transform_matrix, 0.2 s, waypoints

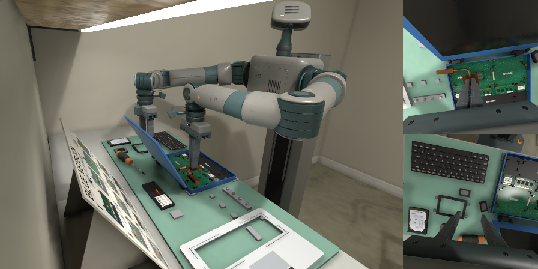R 613 -216 75, 0 1 -100, -4 100 1, 62. L 543 66 74, -1 1 -100, 0 -100 -1, 4. Base. Camera 955 699 462, -54 -77 -34, -83 55 6
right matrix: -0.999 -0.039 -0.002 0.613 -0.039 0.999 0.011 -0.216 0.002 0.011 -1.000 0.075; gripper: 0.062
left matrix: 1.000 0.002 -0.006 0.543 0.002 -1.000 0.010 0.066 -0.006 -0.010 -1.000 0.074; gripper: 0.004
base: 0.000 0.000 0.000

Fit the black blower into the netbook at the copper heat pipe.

right matrix: -0.999 -0.036 0.002 0.667 -0.036 0.999 0.006 -0.265 -0.002 0.006 -1.000 0.074
left matrix: 1.000 0.001 -0.001 0.546 0.001 -1.000 0.004 0.033 -0.001 -0.004 -1.000 0.059; gripper: 0.000
